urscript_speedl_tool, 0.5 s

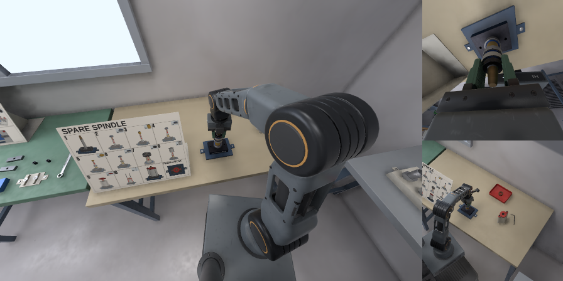R 33 502 401, 0 100 0, 100 0 3, 34. Base. Head 5 54. Camera 633, 0 81 58, 100 0 0

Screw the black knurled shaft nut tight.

speedl(in_tool([0.000, 0.001, 0.000, 0.00, -0.01, 2.07]), a=5)
rq_move(188)
set_base([0.000, 0.000, 0.000])
set_head([0.00, 0.00])
